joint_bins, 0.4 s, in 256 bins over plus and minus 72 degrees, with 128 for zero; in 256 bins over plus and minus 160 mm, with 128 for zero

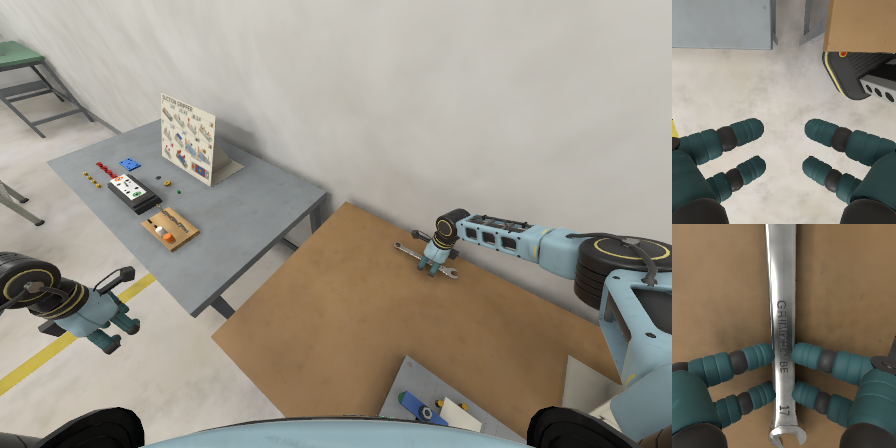R joints 72 43 -108 67 88 -56 63, 517 -316 -6, 1 -1 -100, 81 -59 1, 10, tips 19 -14 108, 19 13 108, -19 14 107, -19 -14 108. L joints 81 115 -100 129 -99 74 -110, 273 450 162, 0 1 -100, -58 -82 -1, 29, tips 19 23 109, 19 -23 109, -19 -23 109, -19 23 109. Torso joints 823. Base. Head 0 50. Camera 130 0 669, 64 0 -76, 0 -100 0

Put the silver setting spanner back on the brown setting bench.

128 128 128 128 128 128 128 28 128 116 136 128 144 140 128 145 143 128 111 142 128 128 128 128 128 128 128 67 128 128 128 128 128 128 128 128 128 128 128 128 128 128 128 128 128 128
